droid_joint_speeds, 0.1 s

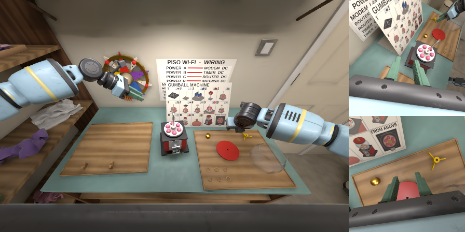R joints 86 53 -91 99 53 -71 60, 542 -329 121, 40 -16 -90, -12 -99 12, 39. L joints 104 45 -91 83 120 -53 -43, 589 165 306, 24 -67 -70, -94 -34 0, 30. Torso joints 498. Base. Head 0 44. Camera 121 0 627, 72 0 -70, 0 -100 0

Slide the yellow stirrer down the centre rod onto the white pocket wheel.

[-0.22, 0.17, 0.08, -0.10, -0.38, 0.13, 0.59, 0.64, 0.00, 0.00, 0.00, 0.01, 0.00, 0.00, 0.00, 0.73, 0.000, 0.000, 0.000, 0.00, 0.00, 0.00]
